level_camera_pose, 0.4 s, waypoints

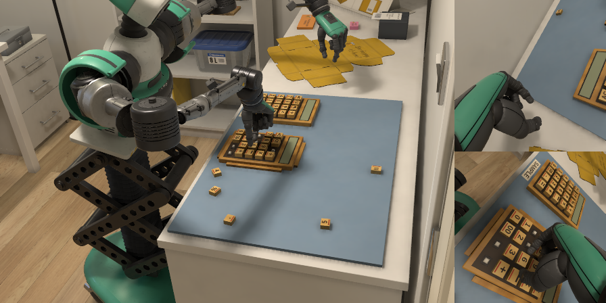R 1 782 1255, -7 97 -24, 31 25 92, 17, tips 15 25 124, 15 69 125, 7 43 71, -10 41 63, -22 41 55. L 267 699 1587, -1 100 1, -60 -1 80, 15, tips 15 -26 124, 15 -68 126, 6 -43 74, -10 -41 65, -21 -39 60. Base. Camera 844, -5 55 84, 100 9 0
R500696564493597476531525592017t500500500i500500500m500500500r500500500l500500500 L567675647499600501440499580015t500500500i500500500m500500500r500500500l500500500 B500500500

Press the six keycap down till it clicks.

R498695559496599484531517594017t500501500m500500502r500499503l501498503 Ll499499499
